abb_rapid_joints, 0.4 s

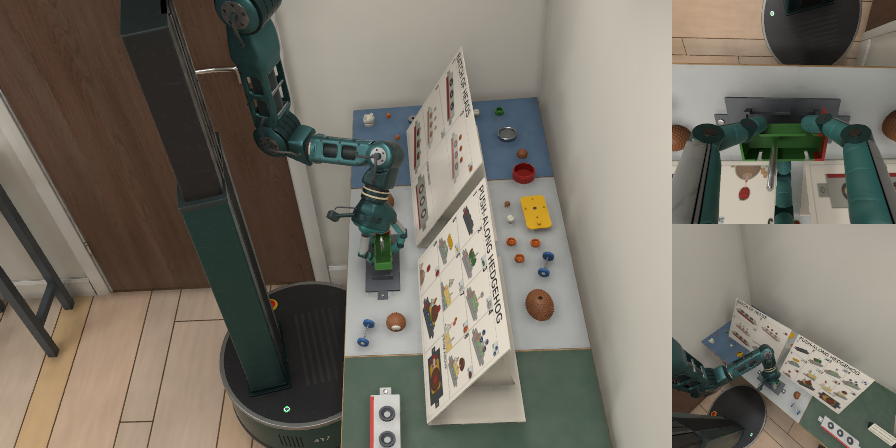R joints 35 -7 105 -40 -100 -90, 244 -202 55, 0 0 -100, 67 75 0, 50, tips 0 -32 151, 28 16 152, -31 18 152. Torso joints 814. Base. Camera 101 -1361 1417, 3 68 -73, 98 -18 -12
MoveAbsJ [35.5,-6.7,104.5,-40.2,-100.1,-90.2], vmax, fine, tool0;
g_MoveTo 50.1;
Set_thumb [0.0,-31.8,151.4];
Set_index [27.9,16.1,151.6];
Set_middle [-31.2,18.0,152.1];
Set_torso [813.6];
Set_base [0.0,0.0,0.0];

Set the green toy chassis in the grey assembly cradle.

MoveAbsJ [35.8,-6.8,102.9,-40.1,-98.9,-89.0], vmax, fine, tool0;
g_MoveTo 34.9;
Set_thumb [0.0,-28.1,150.9];
Set_index [19.8,18.0,149.5];
Set_middle [-19.2,10.0,148.1];
Set_base [-0.1,0.0,0.0];
